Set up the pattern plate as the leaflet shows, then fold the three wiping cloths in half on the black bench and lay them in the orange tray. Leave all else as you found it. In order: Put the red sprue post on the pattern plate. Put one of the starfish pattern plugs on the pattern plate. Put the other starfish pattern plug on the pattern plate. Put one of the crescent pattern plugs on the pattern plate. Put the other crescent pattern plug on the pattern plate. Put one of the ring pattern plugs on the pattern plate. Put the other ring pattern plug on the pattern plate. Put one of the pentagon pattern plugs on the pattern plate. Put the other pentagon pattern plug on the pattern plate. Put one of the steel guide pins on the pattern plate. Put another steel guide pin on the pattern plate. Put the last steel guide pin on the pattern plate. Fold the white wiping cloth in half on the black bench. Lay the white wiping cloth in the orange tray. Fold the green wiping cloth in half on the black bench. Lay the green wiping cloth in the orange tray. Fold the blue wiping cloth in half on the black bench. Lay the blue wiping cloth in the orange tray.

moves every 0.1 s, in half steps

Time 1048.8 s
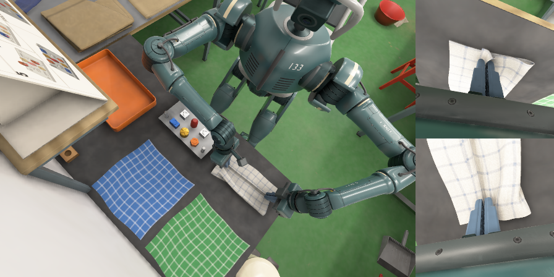C568 R554696302527594479439500421003e486628365 L591696273472594521439500420003e674625288

R502502505 L504502505
R503502506 L504502505
R504502505500500500506 L503502504500500500506
R506502505 L504502505
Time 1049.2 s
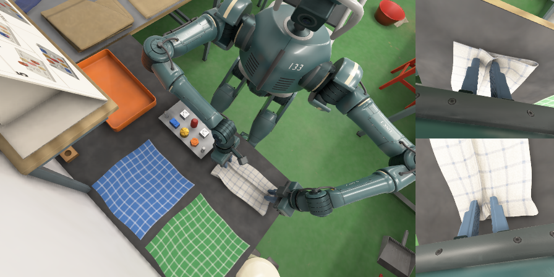C568 R554696303527594479439500421018e486628365 L592696274472594521439500421018e675625288

R506502505502500501505 L504502505501500498505
R505502507 L503502506
R505502507500498500505 L503502506500500500505
R504502505 L504502505
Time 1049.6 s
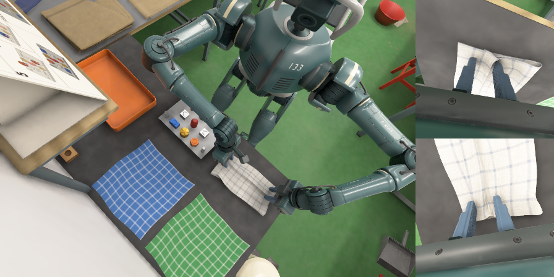C568 R555696304527594479439500420028e486628365 L592696276472594521439500421028e676626289

R504502505500500500505 L504502505500500500505
R506502505 L504502505
R505502507500500500506 L504502505500500500506
R505502507 L503502506
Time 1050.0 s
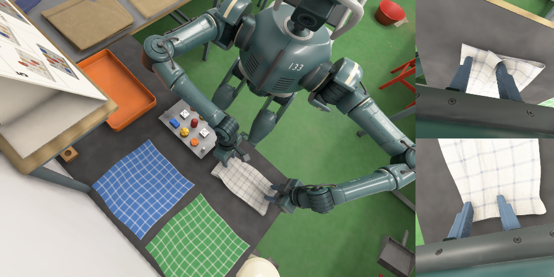C568 R556696306527594479439499421039e486627365 L593696277472594521439499421039e677626290

R504502505501500498505 L503502506500500500505
R504502505 L504502505
R504502505 L504502505
hold
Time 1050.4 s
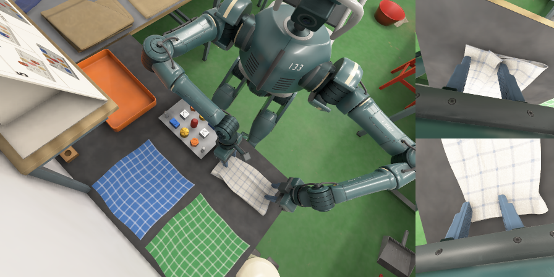C568 R557696306527594479439500421044e486628365 L594696278472594520439499421044e679626290

hold
R502502501 L500502500501500498500
hold
hold
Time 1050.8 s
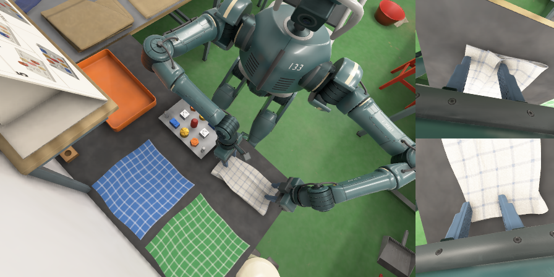C568 R557696306527594479439500421044e486628365 L594696278473594521439500421044e678626290

L502500501
L502498501
L500494500
L496490498500500500495
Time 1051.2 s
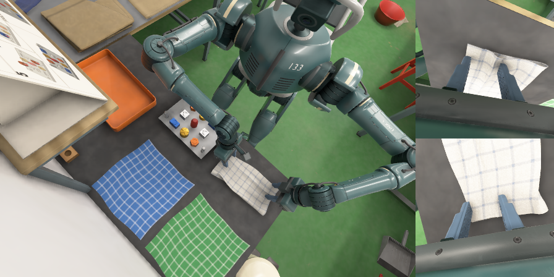C568 R557696306527594479439500421044e486628365 L594695278473594521439500421044e679626290

L496492495
L493496492500500500495
L493500492500500500495
L493502492500500500495
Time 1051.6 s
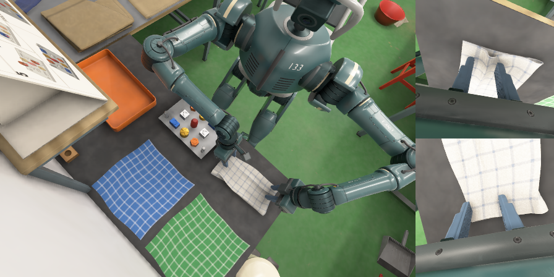C568 R557696306527594479439500421044e486628365 L593695276473594521439500421031e677625290

L495504493500500500495
R502502501 L497506494500500500495
L499508497500500500495
L500508500500500500495
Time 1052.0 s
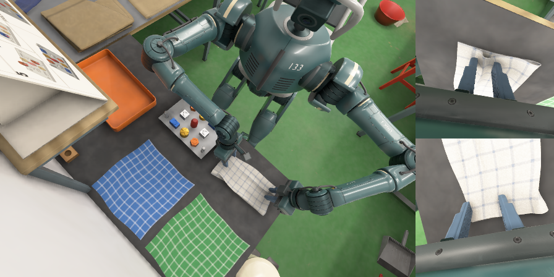C568 R557696307527594479439500421044e486628365 L592696275473594521439500421021e676626289

L500508500
hold
L500506500
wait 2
L502506501500500500505
L503506504500500500509
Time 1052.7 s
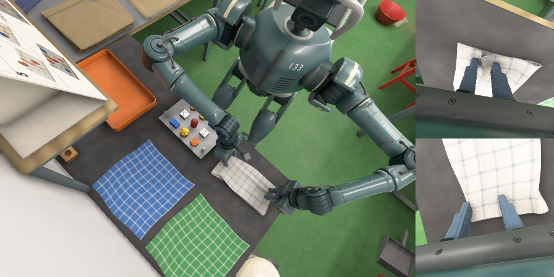C568 R557696307527594479439500421044e486628365 L592696275473594521439500421024e676626289

L504506505
L504506505500500500505
L505506507
L505506507501500498505
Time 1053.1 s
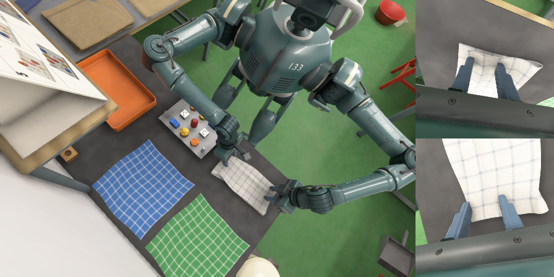C568 R557696307528594479439500421044e486628365 L593696276472594520439499421035e677626289

L505506507
L505506507503500499505
L507506508
L505506507500500500505
